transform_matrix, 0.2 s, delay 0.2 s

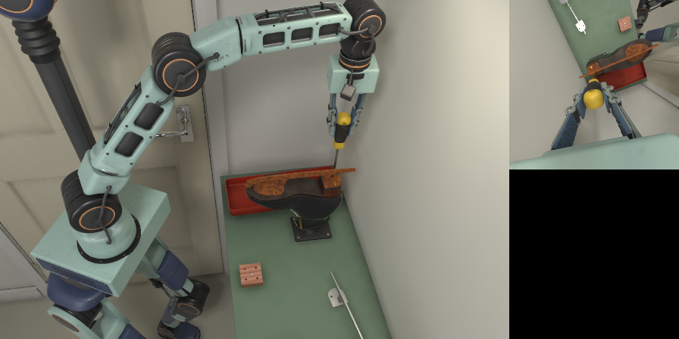R 487 368 1199, 2 1 -100, -94 -34 -2, 32. Base. Camera 542 -382 1891, -22 61 -76, 94 34 0
matrix: 0.340 -0.940 0.019 0.487 -0.941 -0.340 0.008 0.368 -0.001 -0.021 -1.000 1.199; gripper: 0.032
base: 0.000 0.000 0.000

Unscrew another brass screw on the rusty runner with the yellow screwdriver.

matrix: 0.323 -0.946 0.019 0.486 -0.946 -0.323 0.007 0.368 -0.001 -0.021 -1.000 1.194; gripper: 0.000
